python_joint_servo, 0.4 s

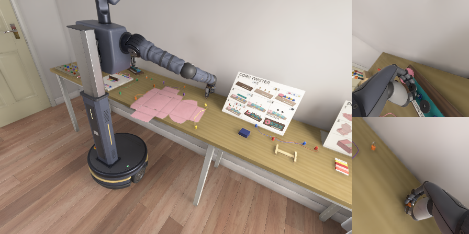R joints 34 72 -55 65 111 -35 -44, 515 -564 15, 0 0 -100, 97 26 0, 5, tips 15 36 124, 24 53 126, 6 57 126, -10 42 59, -22 40 54. L joints 47 37 -62 97 21 -103 103, 557 259 60, 0 0 -100, -54 -84 0, 17, tips 14 -31 123, 23 -63 125, 6 -63 125, -10 -40 61, -21 -39 55. Torso joints 730. Base. Camera -760 -956 723, 72 37 -59, 51 -86 8
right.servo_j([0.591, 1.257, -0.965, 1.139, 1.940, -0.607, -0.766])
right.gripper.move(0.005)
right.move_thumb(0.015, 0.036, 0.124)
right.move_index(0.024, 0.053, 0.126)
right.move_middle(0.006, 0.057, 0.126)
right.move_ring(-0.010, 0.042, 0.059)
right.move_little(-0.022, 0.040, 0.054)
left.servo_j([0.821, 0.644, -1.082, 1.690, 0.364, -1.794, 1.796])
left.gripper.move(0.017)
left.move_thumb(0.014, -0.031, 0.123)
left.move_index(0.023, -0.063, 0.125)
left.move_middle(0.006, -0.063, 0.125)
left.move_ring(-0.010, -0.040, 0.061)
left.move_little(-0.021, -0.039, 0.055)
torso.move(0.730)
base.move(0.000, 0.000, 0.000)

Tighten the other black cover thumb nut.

right.servo_j([0.591, 1.254, -0.966, 1.135, 1.940, -0.608, -0.767])
right.gripper.move(0.000)
right.move_thumb(0.016, 0.043, 0.122)
right.move_index(0.023, 0.051, 0.124)
right.move_middle(0.006, 0.053, 0.124)
right.move_ring(-0.010, 0.041, 0.060)
right.move_little(-0.021, 0.040, 0.053)
left.servo_j([0.828, 0.943, -1.185, 1.834, 0.540, -1.097, 1.097])
left.gripper.move(0.002)
left.move_thumb(0.015, -0.043, 0.119)
left.move_index(0.022, -0.056, 0.123)
left.move_middle(0.006, -0.057, 0.123)
left.move_ring(-0.010, -0.041, 0.057)
left.move_little(-0.021, -0.039, 0.053)
